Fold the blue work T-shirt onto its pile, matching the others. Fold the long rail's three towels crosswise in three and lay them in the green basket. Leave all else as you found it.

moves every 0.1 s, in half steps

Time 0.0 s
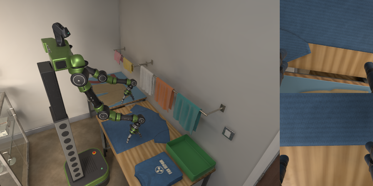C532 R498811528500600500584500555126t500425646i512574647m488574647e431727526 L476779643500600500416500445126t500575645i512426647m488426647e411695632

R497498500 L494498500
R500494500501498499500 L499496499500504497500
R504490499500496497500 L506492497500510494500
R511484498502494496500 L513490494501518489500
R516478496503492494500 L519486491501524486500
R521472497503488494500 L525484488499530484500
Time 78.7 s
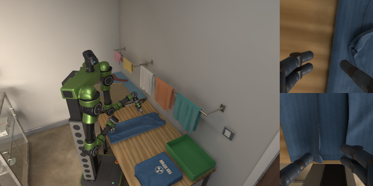C532 R436818566493599513548515413045t500468646i512530647m488531647e414773465 L514818643523597512549499413045t500532646i512470647m488470647e428775595

L514500477500496500500
L522502461500494500500
L528504450499494499500
L537508439499492499500
L544510433497490497500
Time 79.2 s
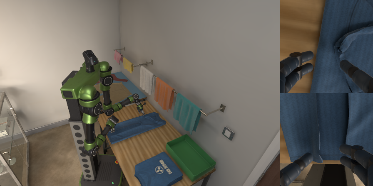C532 R436818566493599513548515413045t500468646i512530647m488531647e414773465 L519819634522597513553499415045t500532646i512470647m488470647e427775594

L546514429497488497500
L547516427497484497500
L549520429497482494500
L550524433496478493500
L550524451496478490500
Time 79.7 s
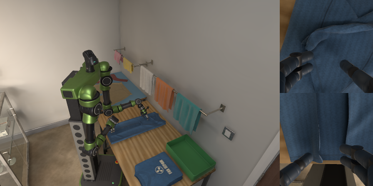C532 R436818566493599513548515413045t500468646i512530647m488531647e414773465 L530824619523596514563496423045t500532646i512470647m488470647e426775594

L551522476498480489500
L559516506502486487500
L565510530503494486500
L566504548506498486500
L562502557508500485500
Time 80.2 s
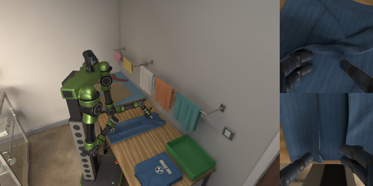C532 R436818566493599513548515413045t500468646i512530647m488531647e414773465 L543827623530594517568491427045t500532646i512470647m488470647e432775596

L561500561508500485500
L559500562509500483500
L561500564509500483500
L557500562509500483500
L539486551514502482500
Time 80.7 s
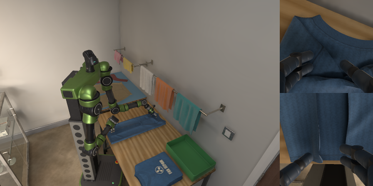C532 R436818566493599513548515413045t500468646i512530647m488531647e414773465 L557827636541588523567488427045t500532646i512470647m488470647e442774601

L515468538517506480500
L489448524516510485500
L471438513513512494500
L450440499508512500500
L434450490504512507500
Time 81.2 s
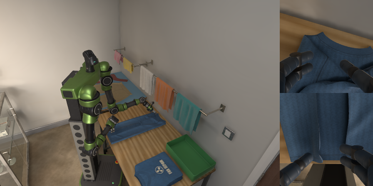C532 R436818566493599513548515413045t500468646i512530647m488531647e414773465 L554818640549583527561490422045t500532646i512470647m488470647e439775600

L423462481501510510500
L418468478501510510500
L415476475499508511500
L413480473501508513500
L413484473498508515500
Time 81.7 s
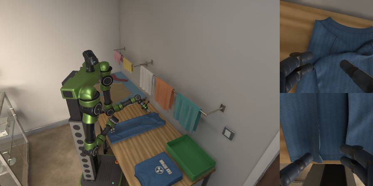C532 R436818566493599513548515413045t500468646i512530647m488531647e414773465 L537811636544586525556495417045t500532646i512470647m488470647e428775595

L415486475495508518500
L416488473492506518500
L415490472492506518500
L414492470494504517500
L415492469494504517500
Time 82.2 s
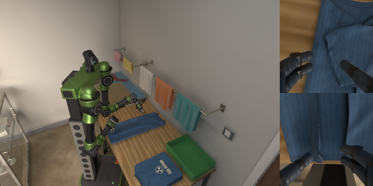C532 R436818566493599513548515413045t500468646i512530647m488531647e414773465 L517809630533592519552498415045t500532646i512470647m488470647e419775589

L415494469495504515500
L416494471494506514500
L423496472495504513500
L432496476494504511500
L444498480495502510500
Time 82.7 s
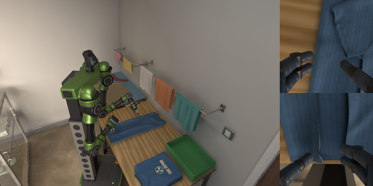C532 R436818566493599513548515413045t500468646i512530647m488531647e414773465 L502808624526595515550500413045t500532646i512470647m488470647e411773582

L455498484497502508500
L472500490
hold
hold
hold
B500500501
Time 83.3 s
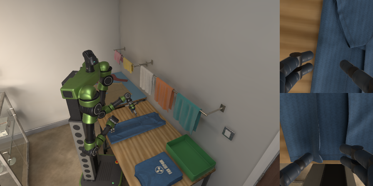C532 R436818566493599513548515413045t500468646i512530647m488531647e414773465 L496808622523597513549500413045t500532646i512470647m488470647e408772580

B499500507
B498500520
B496501534
L497498500 B495501547
B493501557
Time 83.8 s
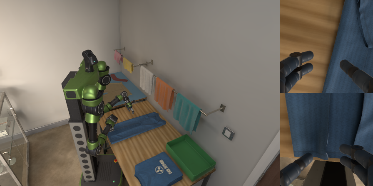C532 R431818570492599512558515420045t500468646i512530647m488531647e419773467 L484808633521597516559500419045t500532646i512470647m488470647e403772580

B493501565
B492501570
B492501572
B492501572
B492501569
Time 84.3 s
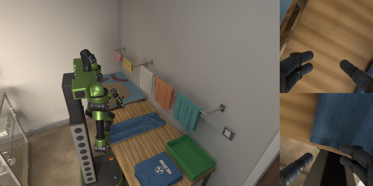C532 R419818576489599510575515436045t500468646i512530647m488531647e434773473 L456808650517597520576500436045t500532646i512470647m488470647e388772579

B493501562
B494501553
B496501542
B497501529
B498500514
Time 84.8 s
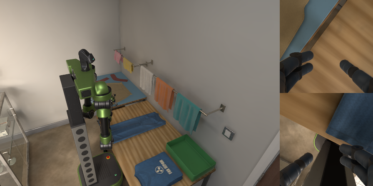C532 R409818578488599507586514451045t500468646i512530647m488531647e443773480 L431808658513597523587500451045t500532646i512470647m488470647e378772575

hold
hold
hold
hold
Rt500501500i500499500m500499500 L501500499t500499500i500501500m500502500
R505500493500502500500t500504499i500497499m500497499 L509500492500504500500t500496499i500503499m500503499
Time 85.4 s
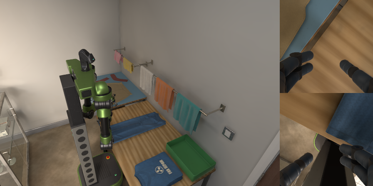C532 R409818578487599507586515451045t500468646i512530647m488531647e443773480 L431808658512597523587500451045t500532646i512470647m488470647e378772575

R513500485499504499500t500513497i500490498m500490498 L519502485499506499500t500488497i500509498m500509498
R521500478499508499500t500504499i500497499m500497499 L529502479497510500500t500496499i500503499m500503499
R527498473497510497500t500512497i500490498m500490498 L537504472497514500500t500490497i500509498m500509498
R530498467497512497500t500495501i500503501m500502501 L543504467496518498500t500504502i500498501m500497501
R534500463497512497500i500503501 L546506458496520498500m500497501
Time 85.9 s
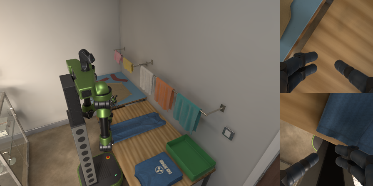C532 R414818574489599507583513446026t500479643i512522645m488522645e442772475 L437809653514597520583499445027t500522643i512478645m488478645e376772577

R540500458497514497500t500493502 L550508451493522498500t500506502
R545500454496516496500 L551508443493526498500
R549500450496518493500 L553510436493528498500
R551500446496520493500m500501500 L552512429493530498500i500499500
R549500447496522493500 L550512425492528500500
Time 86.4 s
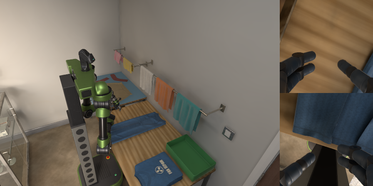C532 R423818564493600505577509437037t500472645i512527646m488526646e439768464 L448811641518598513572496430037t500528645i512474647m488473647e372773580

R548500448495522494500 L545510421493526501500
R543500455496520496500 L536510418494522503500
R540500458496518496500 L527510413496520504500
R534500461496516496500 L514510411497516506500
R534500461497514497500 L504510410498516504500
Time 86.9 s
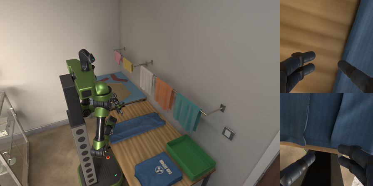C532 R432818555496600503568505427038t500472645i512527646m488527646e432763454 L455813625517598507560495420038t500528645i512473647m488473647e367772583

R537502458500512497500 L490512412498516504500
R539504454501512499500 L477514413497518506500
R540506452501512501500 L461516422495514507500
R539508454501512501500 L448518428493510507500
R535510458501512501500 L439518436493506507500
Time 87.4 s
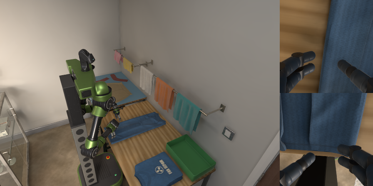C532 R441819545497600504560505420038t500472645i512527646m488527646e416757451 L450816605513599503551496414038t500528645i512473647m488473647e356769584

R532512460500512500500 L435518440493504507500
R529512466500512500500 L430520444493504507500
R524512470501512501500 L429520446493504507500
R521512476503510500500 L426518451493502507500
R516514482503510500500 L428516457494502505500
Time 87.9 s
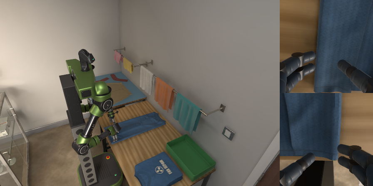C532 R446821538496600505553506416038t500472645i512527646m488527646e398754459 L437820594508600499549495413038t500528645i512473647m488473647e341762582

R512514486500508500500 L431516466494500505500
R508516490 L436516471494500505500
R507518493500504500500 L446520476
R506522495 L457524482496500504500
R504526496500502500500 L472530487
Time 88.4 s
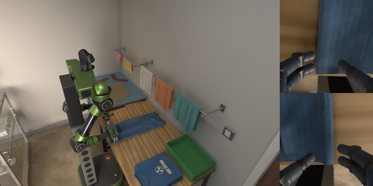C532 R448825535496600506549507413038t500472645i512527646m488527646e393754463 L423824588505600495549493413038t500528645i512473647m488473647e331755580

R503524497 L483530494
R503516500500502500500 L492522497
hold
hold
hold
R500500500
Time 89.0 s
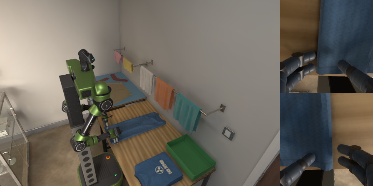C532 R448828535497600506548507413038t500472645i512527646m488527646e393754465 L420828586504600494549493413038t500528645i512473647m488473647e330754579

hold
hold
L503500500
R501500501 L504502502
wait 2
L501500501
hold
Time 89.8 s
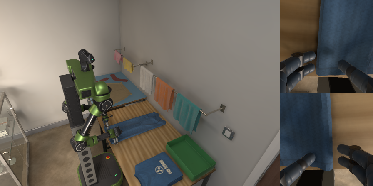C532 R449828535497600506548507413038t500472645i512527646m488527646e393754464 L420829587504600494549493413038t500528645i512473647m488473647e330754579

hold
R500502503
R498506507 L500504500
R495510513 L500510500
R495510510 L500510500
R497510506 L500510500
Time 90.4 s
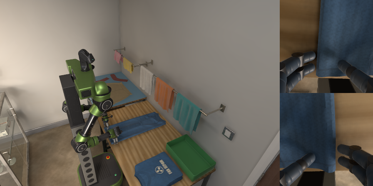C532 R448830536496600506548507413038t500472645i512527646m488527646e396755462 L420830587504600494549493413038t500528645i512473647m488473647e330754579

R500508503
R500506503 L500506500
R500506503 L501506499
R500506500 L503506500
R500506500 L503506500
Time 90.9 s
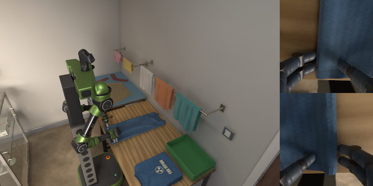C532 R448831537497600506548507413038t500472645i512527646m488527646e397755462 L420831586504600494549493413038t500528645i512473647m488473647e331755580

R500506500 L501506501
R501508501 L500506500
R501508501 Lt500499500
R500508503t500505499i500497500m500497500 L501504499t500496499i500503500m500503500
R498506504t500511497i500492499m500492499 L503504497t500490497i500507498m500507498
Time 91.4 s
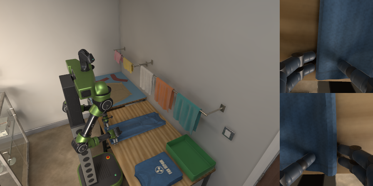C532 R448832537497600506548507413037t500472645i512527646m488527646e397755461 L420832586504600494549493413037t500528645i512473646m488473646e331755580

R497504506t500521493i500484496m500484496 Lt500482494i500514496m500514496
R497504506t500530486i500475491m500475491 L503504497t500481493i500516495m500516495
R498502504t500526488i500478492m500477492 L502502496t500477490i500520494m500520494
R498502504t500513495i500487496m500487496 L503502494t500486494i500513496m500513496
R497502506t500504501i500494500m500494500 L503502494t500494499i500507499m500507499
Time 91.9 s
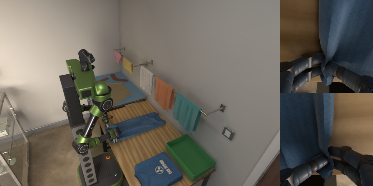C532 R447832538497600506548507413000t500495638i512510642m488510642e399756460 L421832586504600494549493413000t500507638i512490642m488490642e330755582

R497504506t500501501i500496500m500496500 L504502496t500498501i500503500m500504500
R497506506t500498503i500499501m500499501 L504502496t500501502i500500501m500501501
Rt500492504i500503502m500504502 L503504494t500507504i500497502m500497502
R498504504t500488506i500506503m500507503 Lt500511505i500494503m500494503
R498504504i500505503m500506503 L503504497t500509504
